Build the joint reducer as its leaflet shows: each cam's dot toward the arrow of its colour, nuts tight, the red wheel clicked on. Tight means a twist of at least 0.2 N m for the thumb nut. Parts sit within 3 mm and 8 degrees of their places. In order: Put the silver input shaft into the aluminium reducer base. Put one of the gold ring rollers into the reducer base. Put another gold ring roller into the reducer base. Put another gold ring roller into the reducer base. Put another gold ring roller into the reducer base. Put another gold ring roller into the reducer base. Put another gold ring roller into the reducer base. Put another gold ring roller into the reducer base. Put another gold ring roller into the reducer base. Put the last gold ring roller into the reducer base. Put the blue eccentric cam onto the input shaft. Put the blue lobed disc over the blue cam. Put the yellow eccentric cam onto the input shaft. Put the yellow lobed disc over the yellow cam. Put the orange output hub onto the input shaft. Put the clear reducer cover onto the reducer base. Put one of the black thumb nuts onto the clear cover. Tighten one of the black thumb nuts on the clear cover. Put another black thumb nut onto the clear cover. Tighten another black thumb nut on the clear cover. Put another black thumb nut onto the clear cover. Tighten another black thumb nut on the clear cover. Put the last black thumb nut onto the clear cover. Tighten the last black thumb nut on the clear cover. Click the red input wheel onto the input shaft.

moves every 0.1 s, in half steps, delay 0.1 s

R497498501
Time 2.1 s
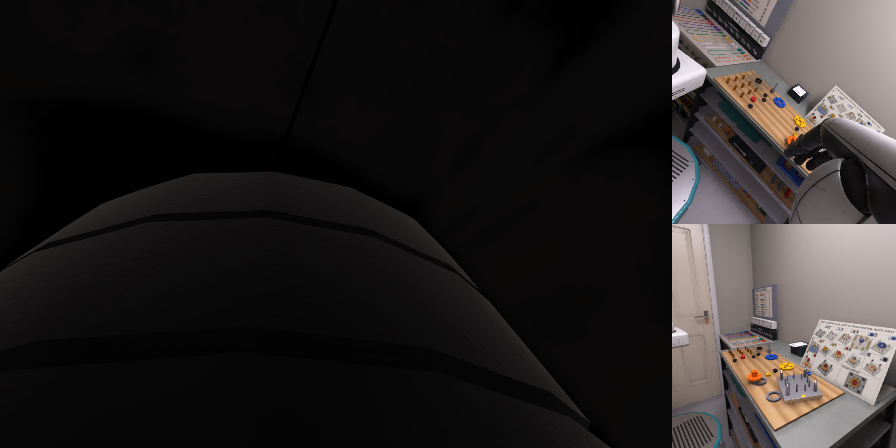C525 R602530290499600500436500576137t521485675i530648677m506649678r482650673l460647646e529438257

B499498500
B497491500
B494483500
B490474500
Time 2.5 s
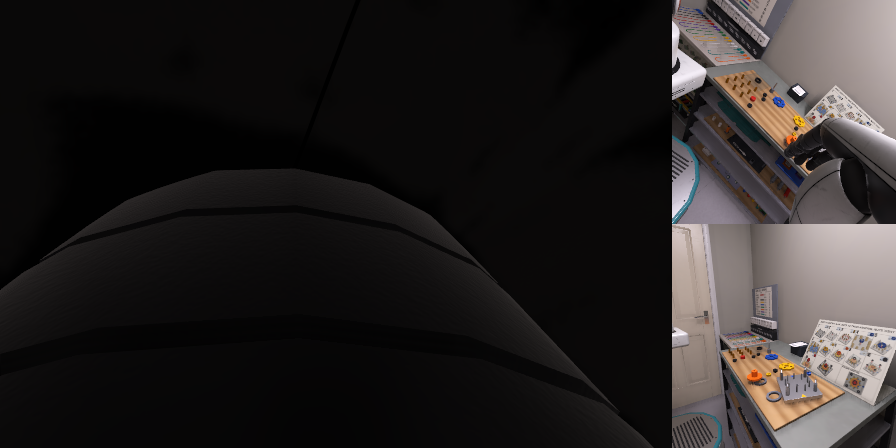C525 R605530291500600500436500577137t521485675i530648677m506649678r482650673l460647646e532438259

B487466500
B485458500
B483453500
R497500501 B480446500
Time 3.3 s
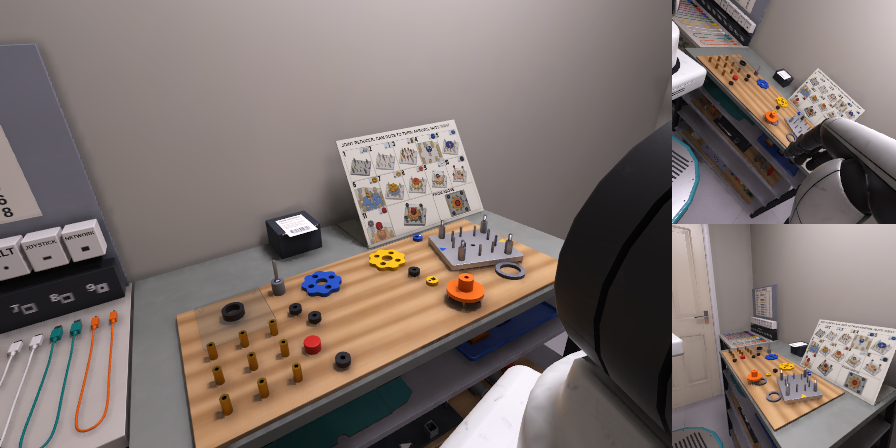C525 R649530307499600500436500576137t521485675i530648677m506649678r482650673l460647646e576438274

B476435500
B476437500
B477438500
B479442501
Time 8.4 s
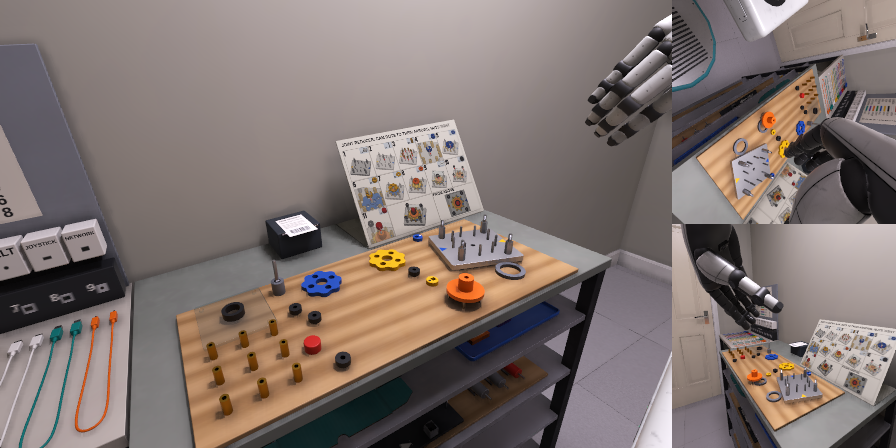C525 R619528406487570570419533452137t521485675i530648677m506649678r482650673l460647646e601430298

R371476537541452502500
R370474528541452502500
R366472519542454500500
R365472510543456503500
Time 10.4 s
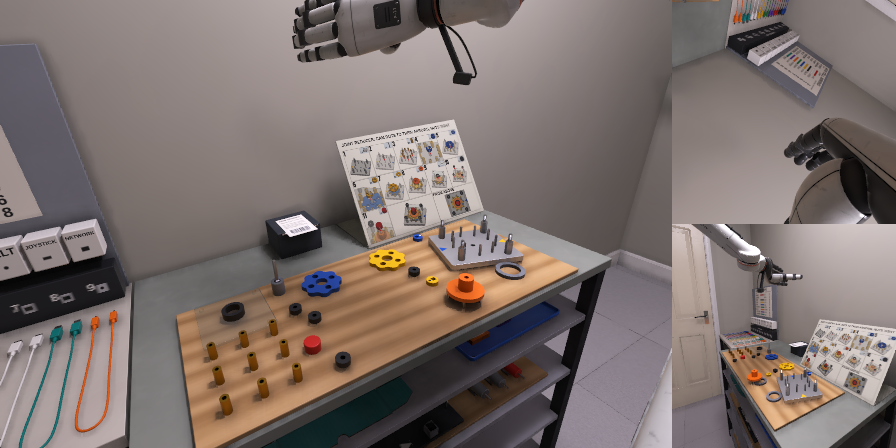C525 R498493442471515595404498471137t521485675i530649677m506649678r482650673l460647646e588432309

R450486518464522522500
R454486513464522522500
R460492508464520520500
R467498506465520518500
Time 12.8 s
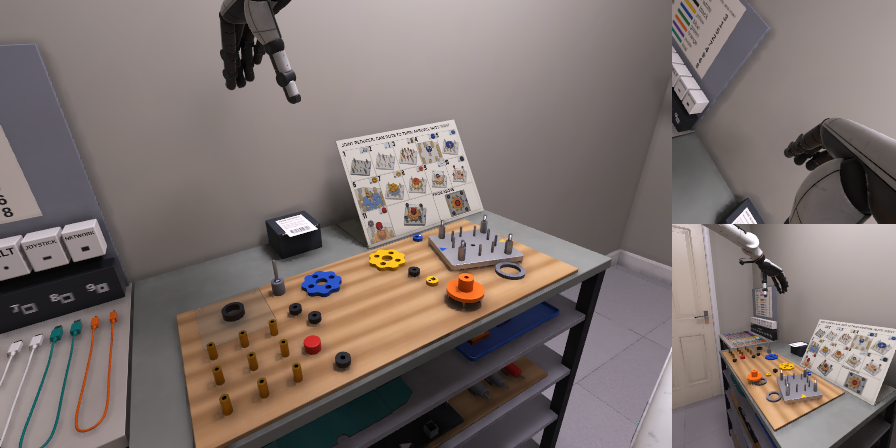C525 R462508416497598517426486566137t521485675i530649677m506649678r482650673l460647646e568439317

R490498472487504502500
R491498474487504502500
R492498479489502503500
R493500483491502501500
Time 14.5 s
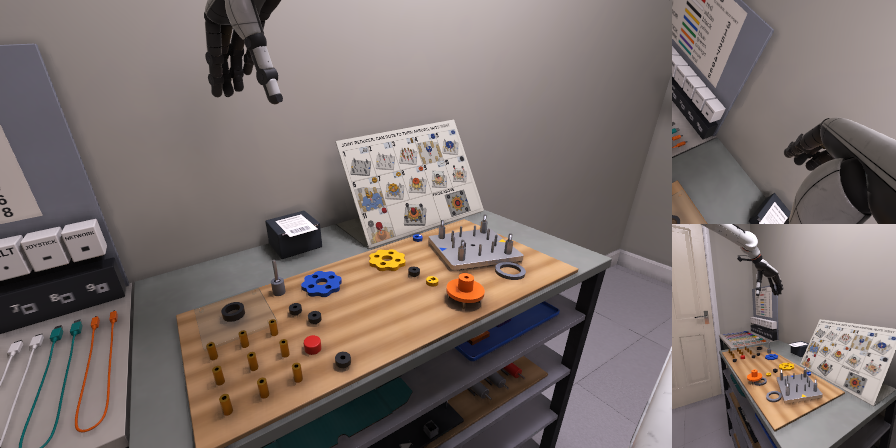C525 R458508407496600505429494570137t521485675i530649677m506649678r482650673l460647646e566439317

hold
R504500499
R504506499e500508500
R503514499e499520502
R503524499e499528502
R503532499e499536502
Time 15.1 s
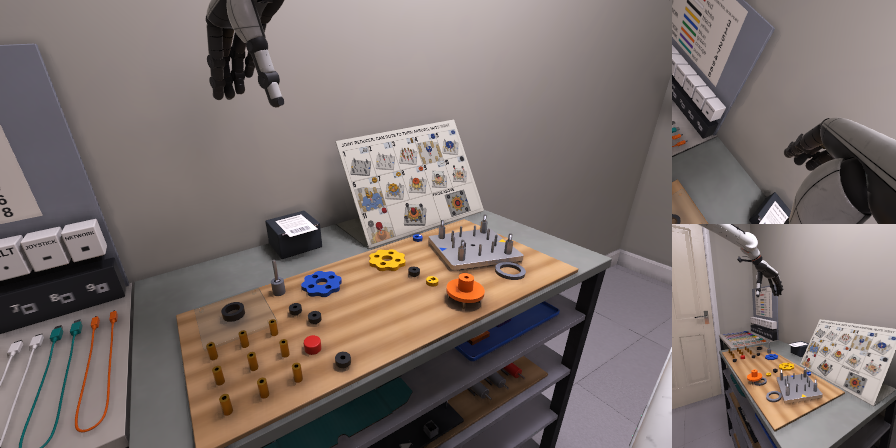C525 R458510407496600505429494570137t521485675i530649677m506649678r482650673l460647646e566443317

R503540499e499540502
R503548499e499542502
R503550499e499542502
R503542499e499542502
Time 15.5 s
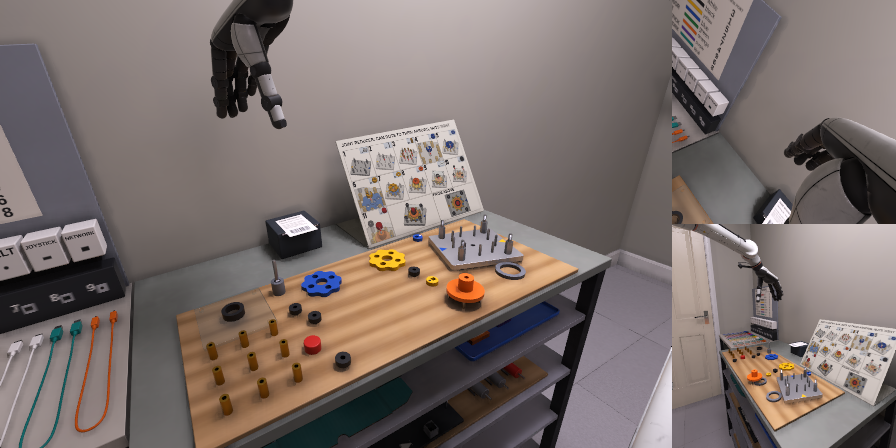C525 R458520407496600505429494570137t521485675i530649677m506649678r482650673l460647646e566451317

R503540499e499542502
R503538499e499542502
R503538499e499542502
R504540499e500542500
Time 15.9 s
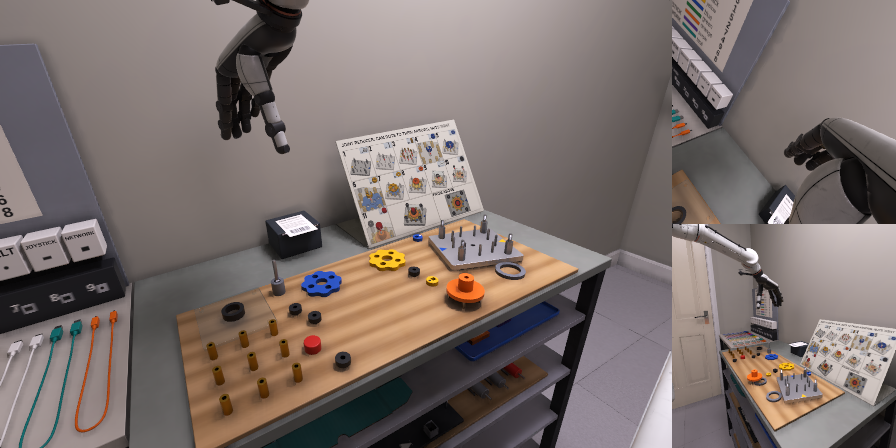C525 R458530407496600505429494570137t521485675i530649677m506649678r482650673l460647646e566461317

R504538499e500542500
R503540499e499544502
R503540499e499544502
R503542499e499542502
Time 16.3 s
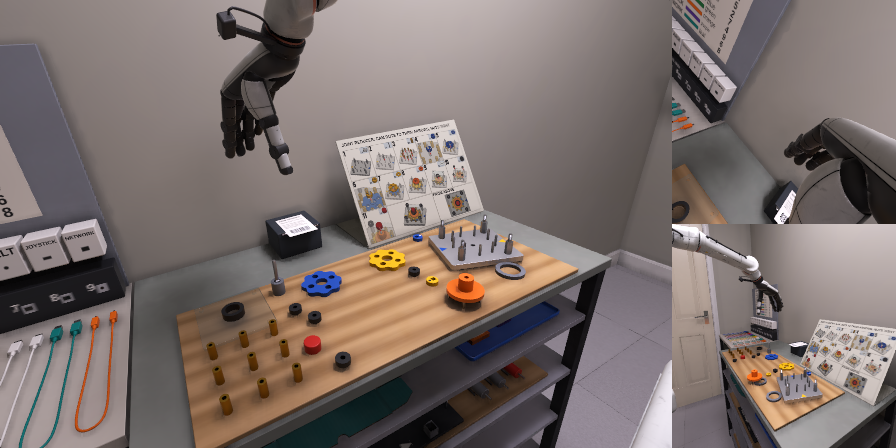C525 R458539407496600505429494570137t521485675i530649677m506649678r482650673l460647646e566470317

R503540499e499542502
R503540499e499542502
R503538499e499542502
R502536501e499542502
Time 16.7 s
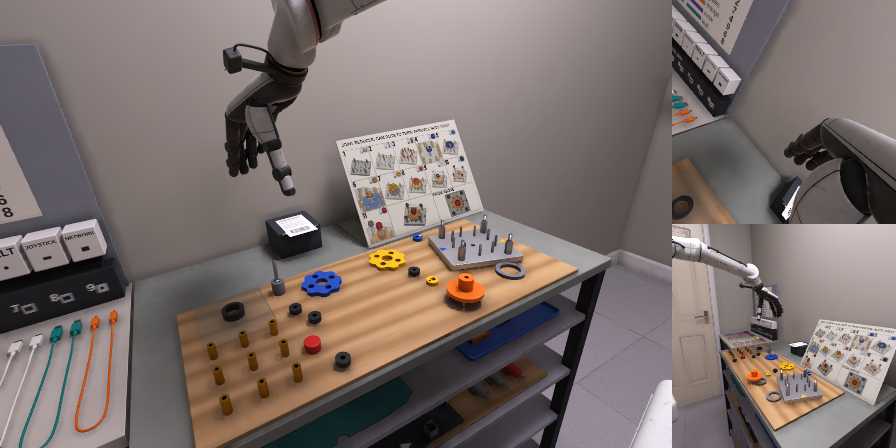C525 R458548407496600505429494570137t521485675i530649677m506649678r482650673l460647646e566479317

R502538501e499542502
R503540499e499542502
R503538499e500540500
R503538499e500540500
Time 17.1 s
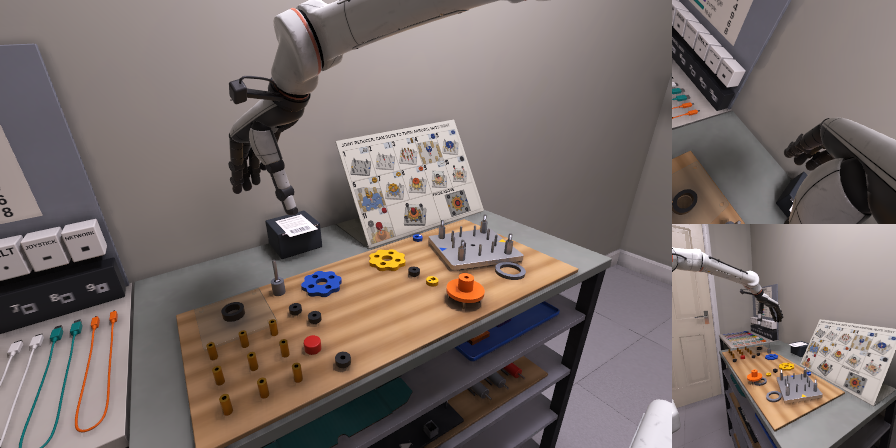C525 R458557407496600505429494570137t521485675i530649677m506649678r482650673l460647646e566488317

R503540499e499542502
R503538499e499542502
R503538499e499542502
R502538501e499542502
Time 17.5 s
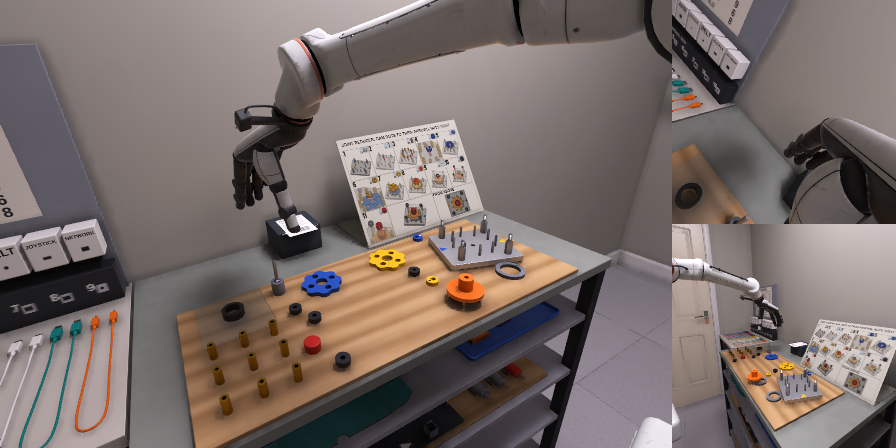C525 R458566407496600505429494570137t521485675i530649677m506649678r482650673l460647646e566497317

R502532501e499540502
R504524499e500540500
R504514499e502528501
R503506499
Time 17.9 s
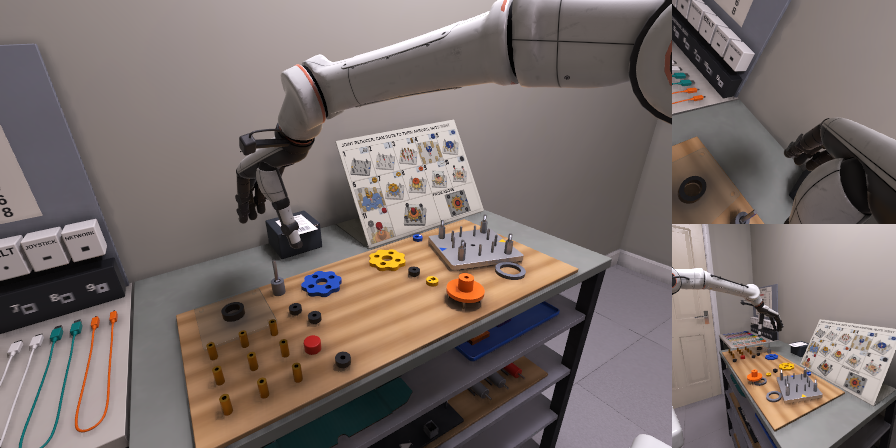C525 R458573407496600505429494570137t521485675i530649677m506649678r482650673l460647646e567505317

hold
hold
hold
hold
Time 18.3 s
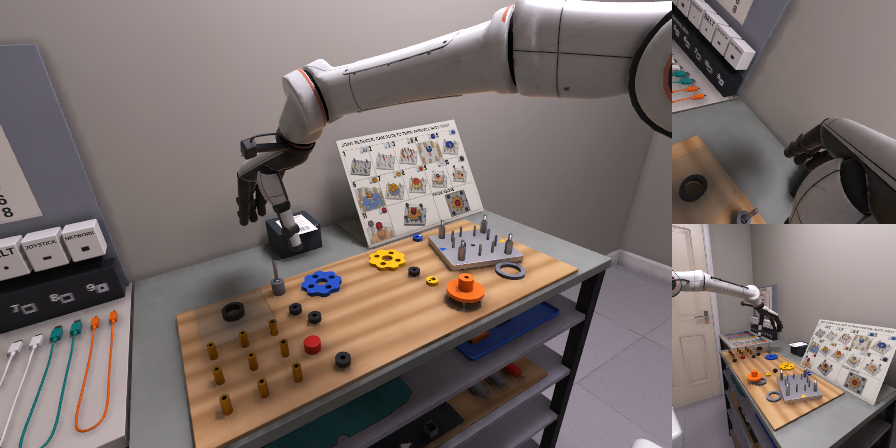C525 R458573407496600505429494570137t521485675i530649677m506649678r482650673l460647646e567505317

R502498501
Ri499500500m500495500r500499500
Ri497500500m500466496r500478502l501493503
Ri494500500m501429471r500439488l503462509
Ri493500499m502426443r503412448l509419488
Rm503452438r504433425l509416448
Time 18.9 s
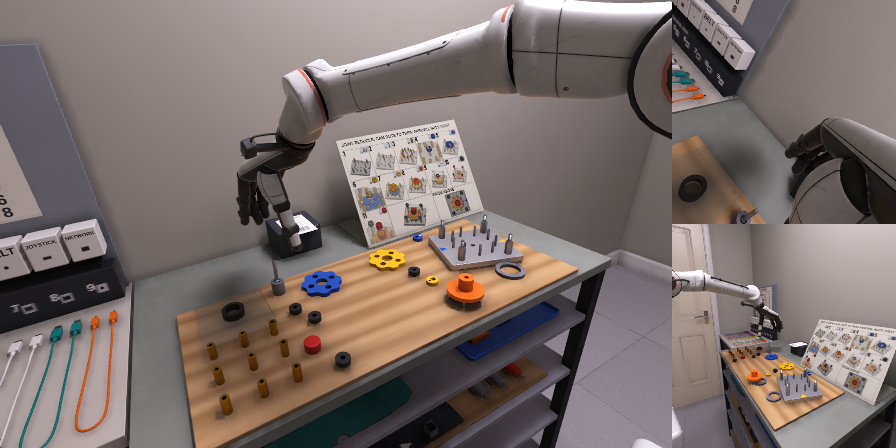C525 R458573407496600505429494570116t521484675i525648677m506594663r482606669l462623654e566505317

Rm502482461r503470441l506449435
Rl502488455
Rm500498492l500503481
Rt500501500i499500500r500501494l501502493
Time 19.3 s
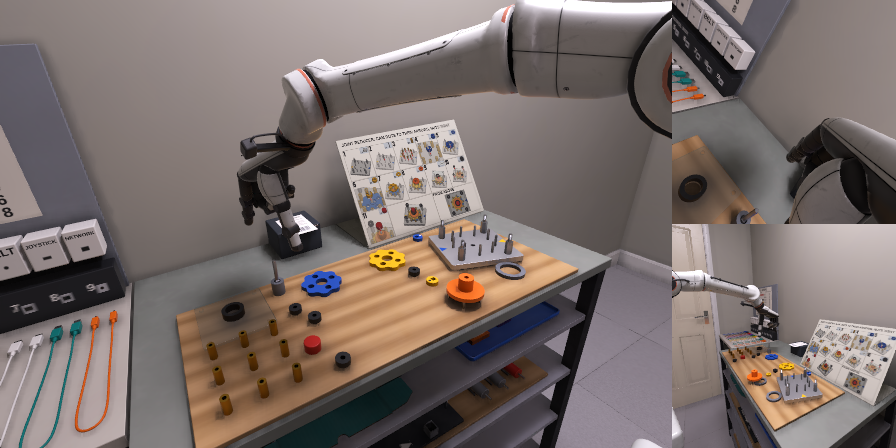C525 R458573407496600505429494570098t521484675i522643678m509562611r486556600l470554590e566505317

R503506499t500507501i500494500r500501494
R502514501497502501500t500512501i500490500
R502528501t500516501i500489500
R502540501500502500500t500513500i500490499
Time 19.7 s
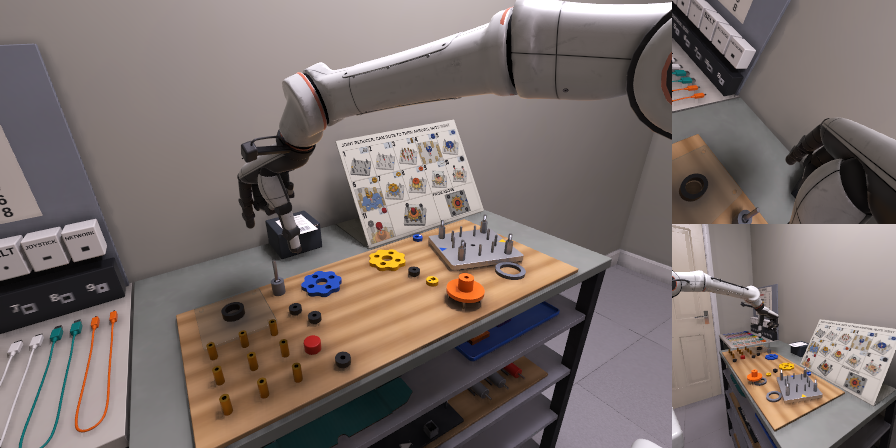C525 R458575407496600504430494571084t522494676i522635678m508562605r486557594l470555585e566505318

R503544499t500513500i500489500
R501536498t500513500i500488500
R503520499t500513500i500487500
R503506499t500511500i500488500
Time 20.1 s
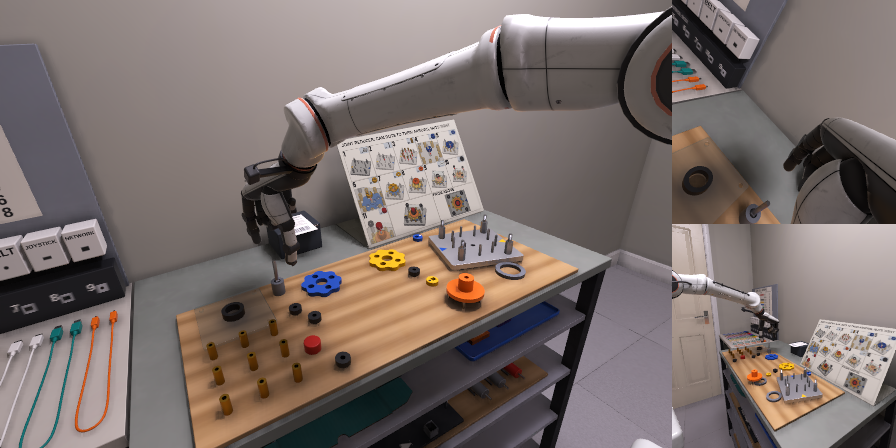C525 R458584407496600504430494571060t522511677i522621678m508562605r486557594l470555585e565506318

Rt500510500i500488500
Rt500510500i500488500
Rt500509500i500488500
Rt500509500i500488500
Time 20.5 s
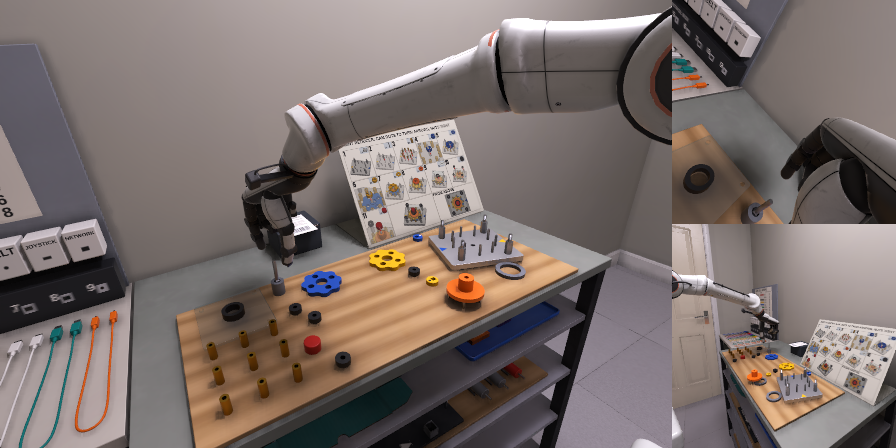C525 R458585407496600504430494571039t522524677i522605678m508562605r486557594l470555585e565506318

Rt500510500i500488500
Rt499510500i499493500
Rt499511500i499495500
Rt500499500
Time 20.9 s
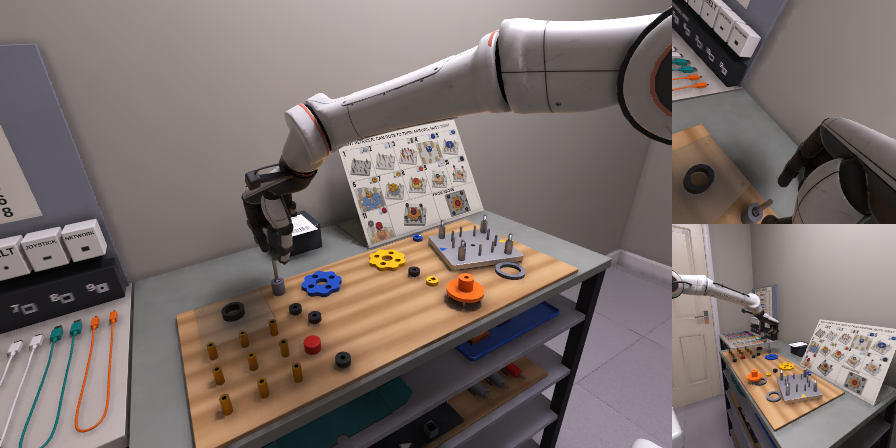C525 R458585407496600504430494571022t521535677i522594678m509562605r486557594l470555585e565506318

Rt501509498i501486497m500500498r500500498l500500498
Rt500502500i500497500m500500501r500500499l500500499
Rt500504500m500500501
Rt499501501r500500501l500500501
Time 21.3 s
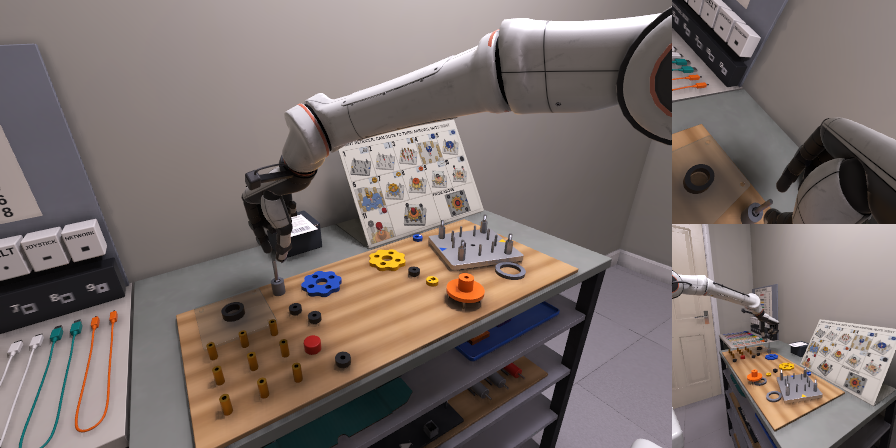C525 R458585407496600504430494571012t522541676i522586677m509562605r486557593l470555584e565506318

R499504502499506502500t501510498i502490497m500500498r500500499l500500499
R497516503500514500500t500502500i500501500m500499500r500500501l500500501
R497526501500514500500m500500501
R499526502m500500501r500500501l501500501
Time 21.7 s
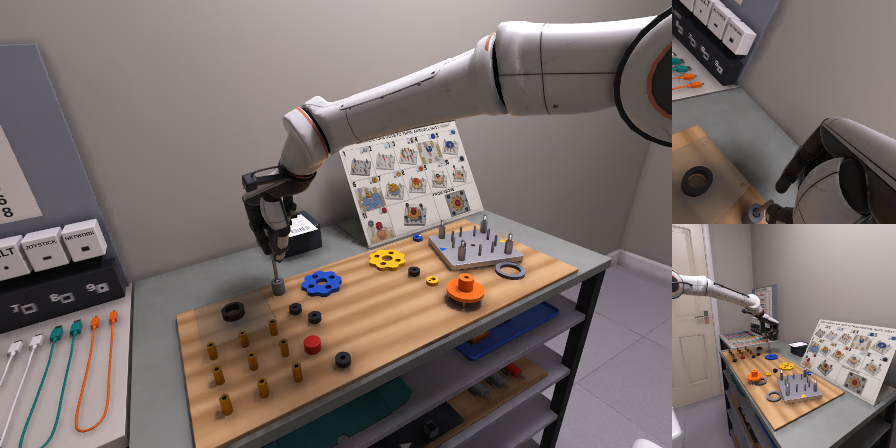C525 R457587408496600504435494576006t522546676i523585677m509562605r486557593l469555584e564506318

R502522501502502501500
R502516501
R503508499
hold
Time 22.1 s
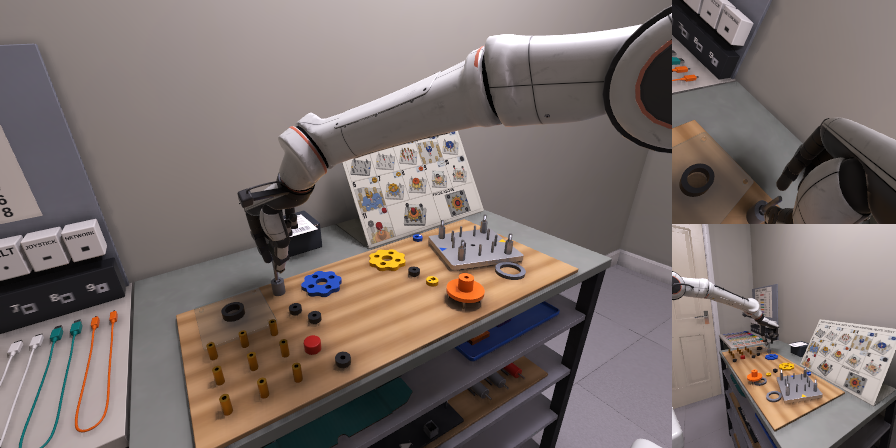C525 R457592408496600505436494577011t521543676i522589678m509562606r486557594l470556585e563507319

hold
Ri500499500
Rt500505500i500495500
hold
Ri500495500
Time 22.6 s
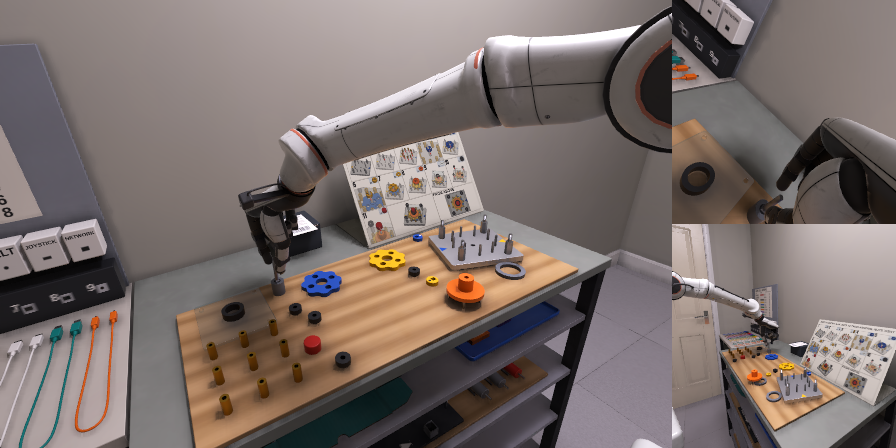C525 R457592408496600505436494577008t521545676i522587678m509562605r486557594l470556585e563507318

Rt500504500i500494500
Rt500504500
Ri501494500
Rt500504500i501494500
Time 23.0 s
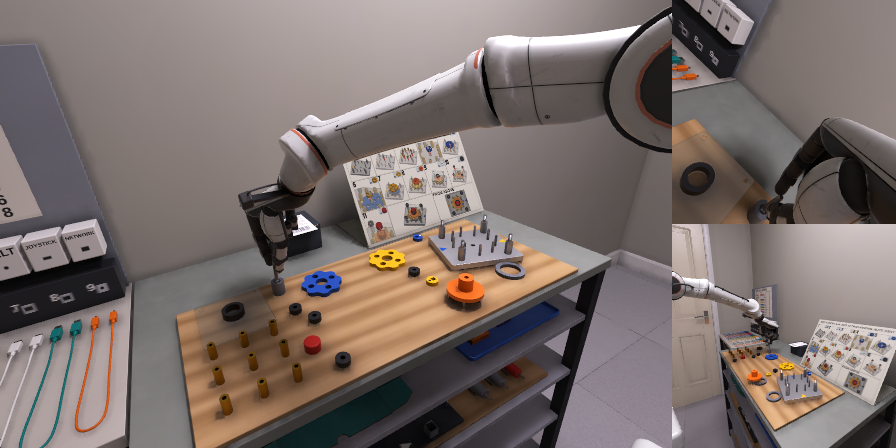C525 R457592408496600505436494577000t522551676i523580679m509562605r486557594l470556585e563507318

Rt500504500i501494500
Rt500501500i500497499
Rt500504498i501494497m500500498r500501498l500500498
Rt501508497i502492496m500499495r500500496l501500496
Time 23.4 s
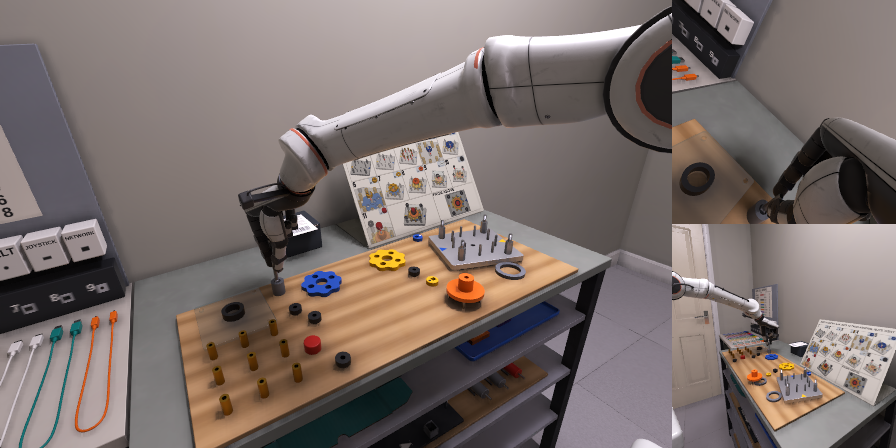C525 R457592408496600505436494577000t521551677i523577679m509562605r486557594l470555585e563507318

Ri501493497r500500496
R502488501t501509498i501492498m500500495r500500496l501501496
R502474501m500500495r500500496l501501496
R503460499t501508498r500500496
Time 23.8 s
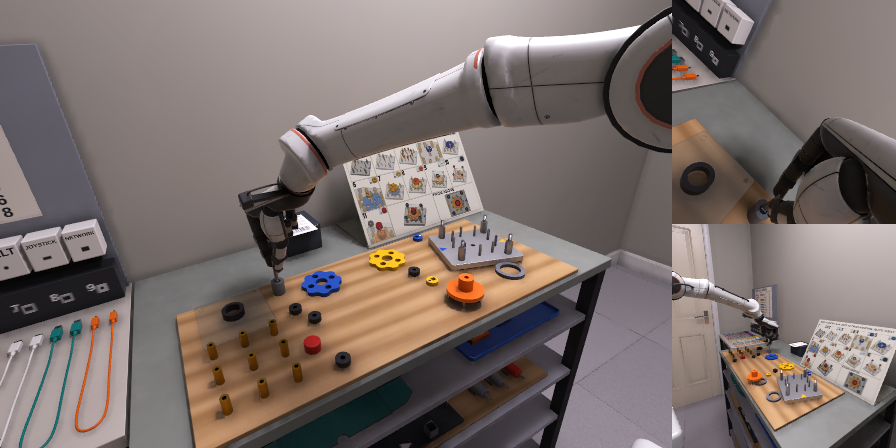C525 R457591408496600505436494577000t522553676i523577678m509561599r486557589l470556580e564506318

R503452499m500500496r500501496l500501497
R522446505500502500500m500500496r500501496l500501497
R555446513500506500500
R584458520498510499500m500500496r499501496l500501497
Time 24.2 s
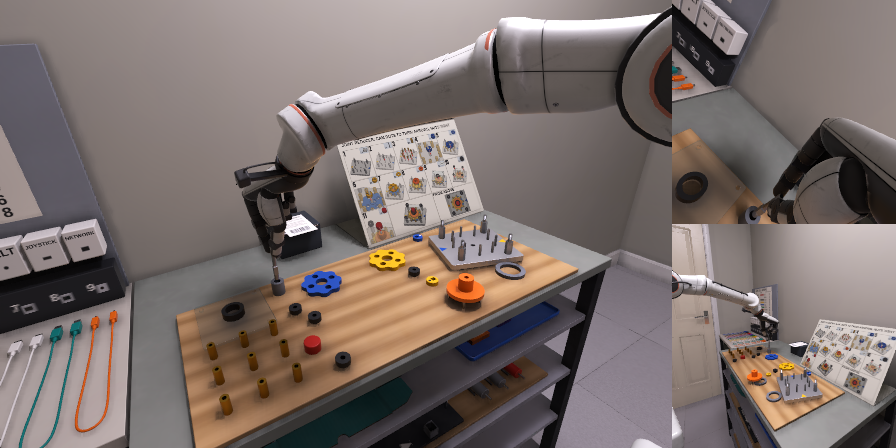C525 R460581409496600505437493578000t522552676i523577679m509562594r486558584l470558576e568504316

R599472525498510499500
R609484528500510500500m500501497r499501497l500501498
R611490526500510500500
R613492527498510499500m500502498r500502499l500501499
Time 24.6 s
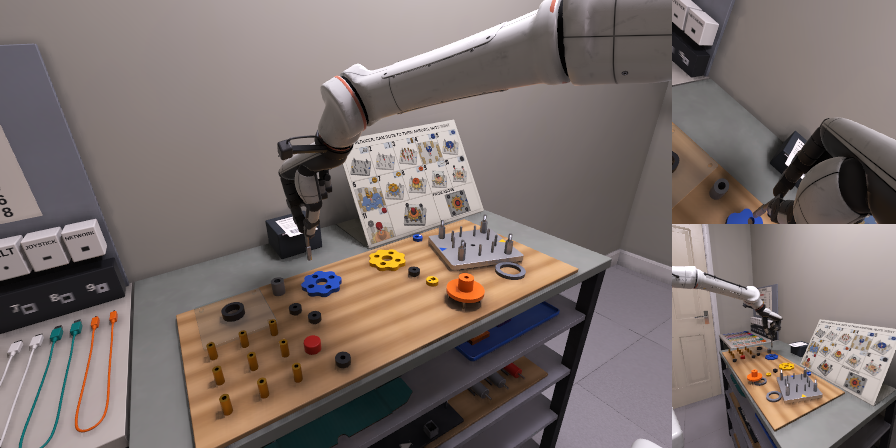C525 R482575414495600505443493582000t522552676i523577679m509562591r486558581l469559573e579499310

R611492528499508497500
R609496526499508497500
R609496526501508498500r500502499
R611496526501510498500
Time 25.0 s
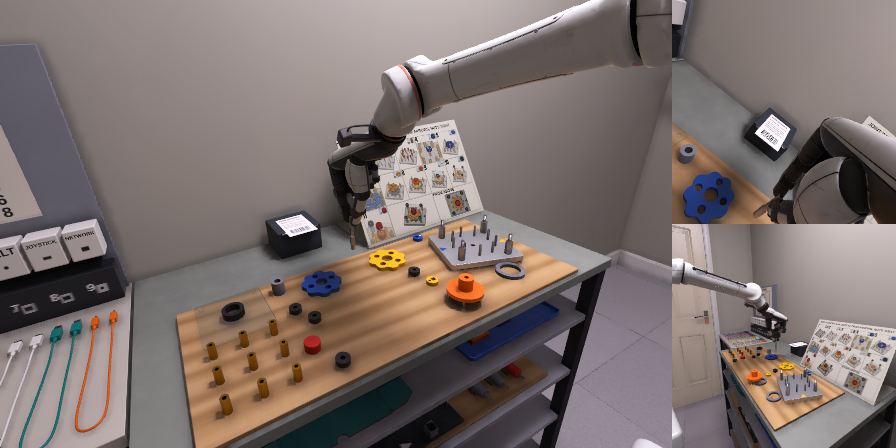C525 R506574420495600505449493586000t522552676i523577679m509564589r486560580l469560572e588497305

R609498526499510497500
R611500528499508497500
R607500527501508498500
R607500525501508498500
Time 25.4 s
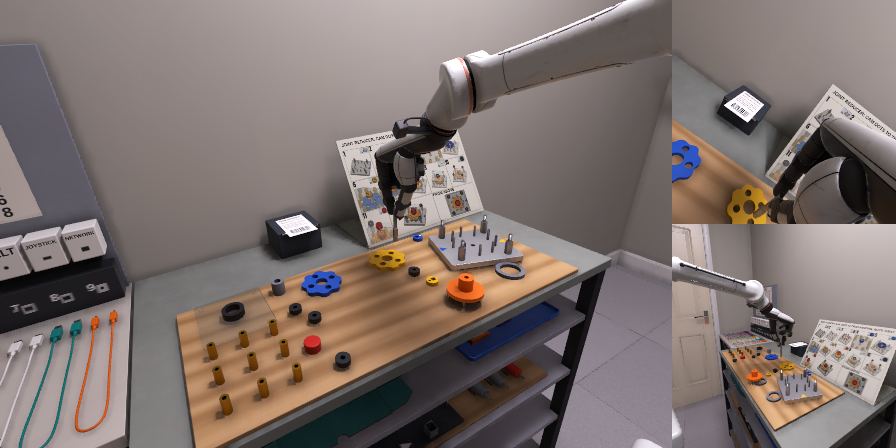C525 R530574426495600505455493589000t522552676i523577679m509564589r486561579l469560572e593496301

R609502526499508496500
R609504528499510496500
R609506528501510498500
R601510525501510498500
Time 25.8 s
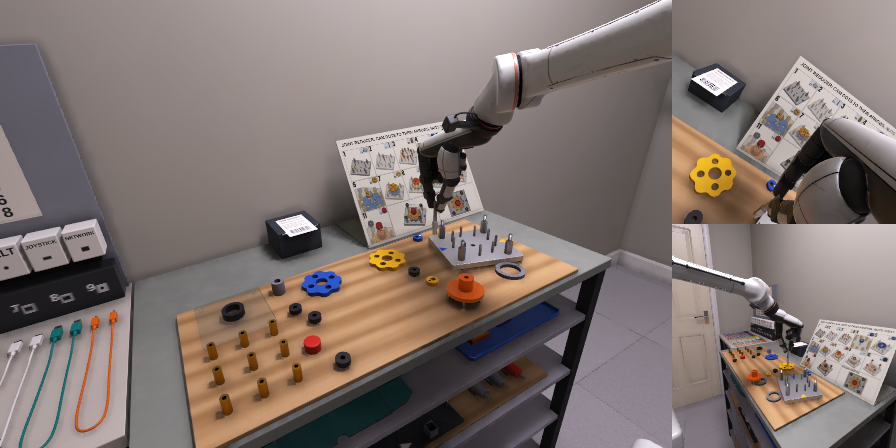C525 R553575432496600505460494592000t522552676i523577679m509564589r486561579l469560572e595496301

R592514522501508498500
R571520516501506498500
R549524511501504498500
R527522506
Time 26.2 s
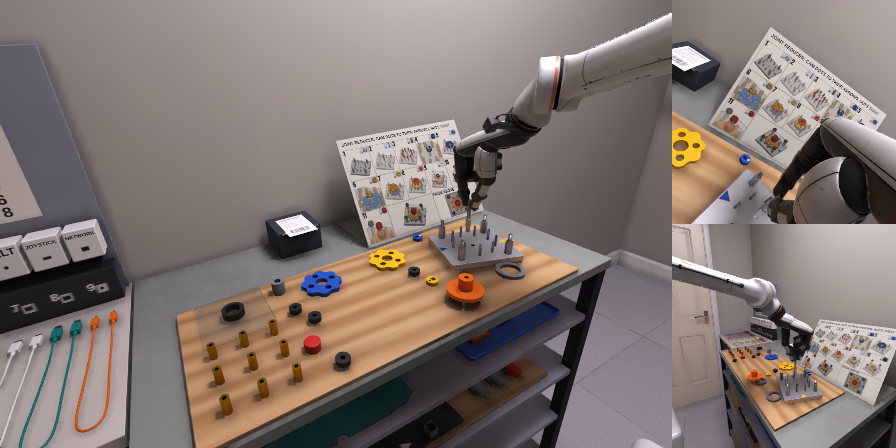C525 R571579436496600506465493594000t522552676i523577679m509564589r486561579l469560572e596496303

R510512501
R501508498
R499510497
R499514497
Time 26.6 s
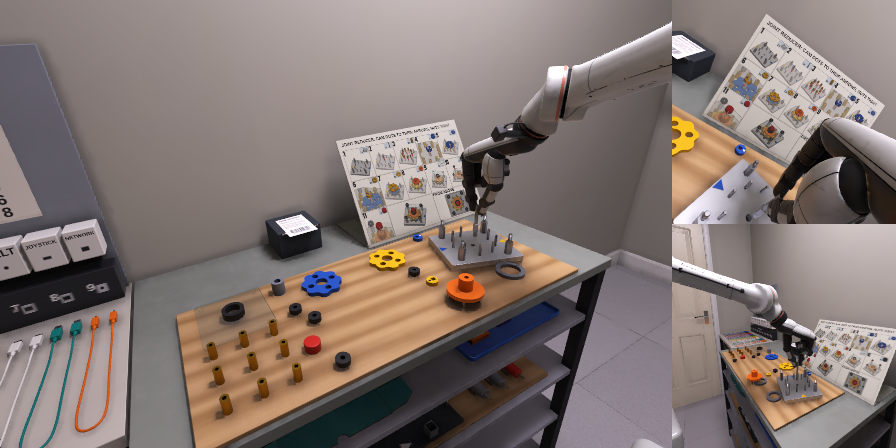C525 R573582437497600506466494594000t522552676i523577679m509564589r486561579l469560572e596496304

R500516500
R500516500
R501512498
R501506498
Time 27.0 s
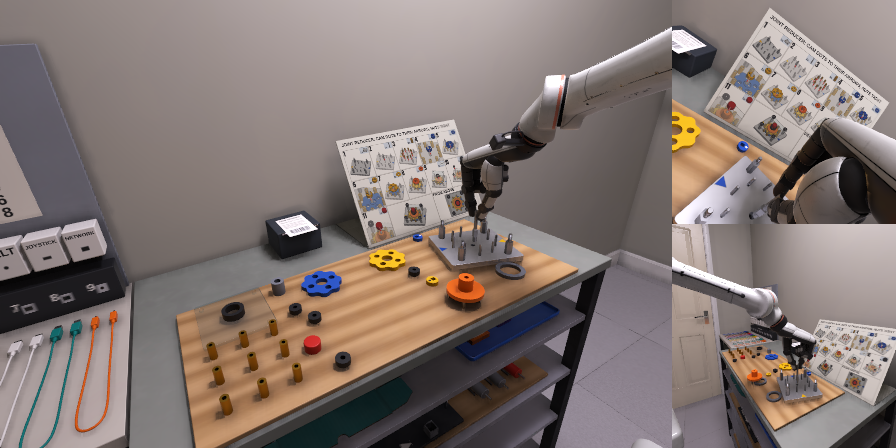C525 R573586437497600506466494594000t522552676i523577679m509564589r486561579l469560572e596497304

R501502498
hold
hold
hold
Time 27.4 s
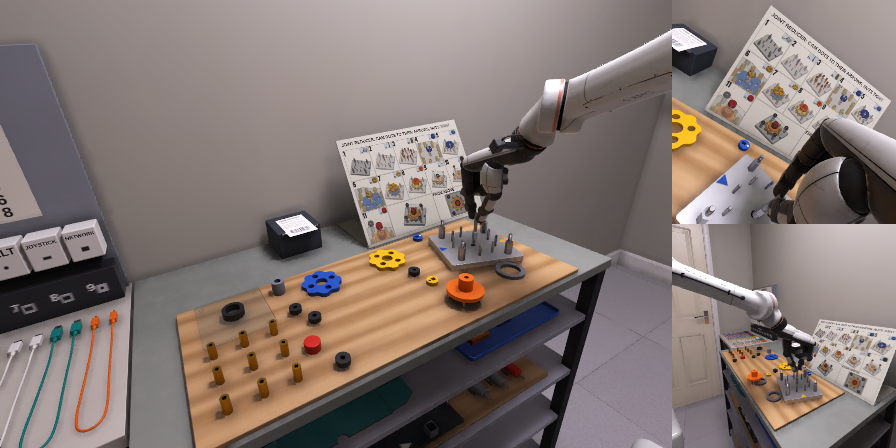C525 R573586437497600506466494594000t522552676i523577679m509564589r486561579l469560572e596497304

hold
hold
R498498499
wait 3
R501500498
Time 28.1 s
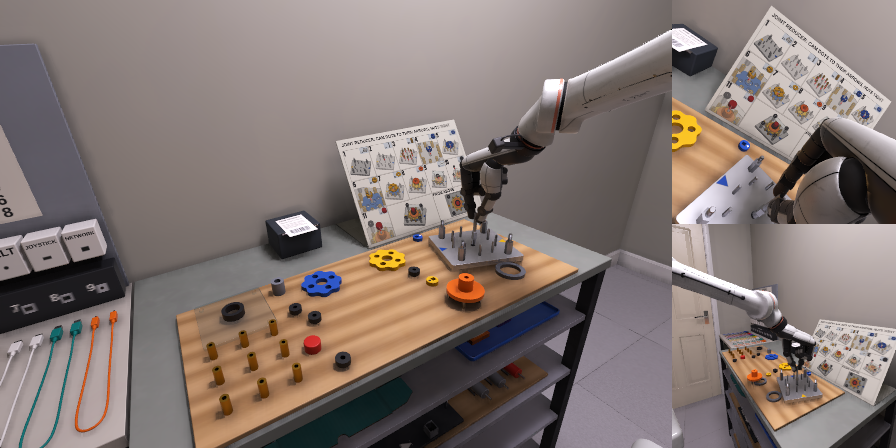C525 R573586437497600506466494594000t522552676i523577679m509564589r486561579l469560572e596497305

R501502498501498503500
R501506498
R500508500
R500510500
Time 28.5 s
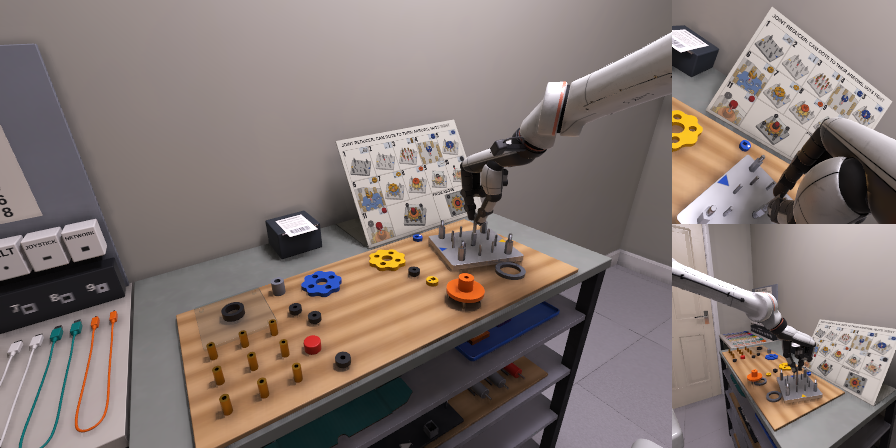C525 R573588437496600506465493593000t522552676i523577679m509564589r486561579l469560572e596497305

R501510498
R501510498
R501510498
R501510498
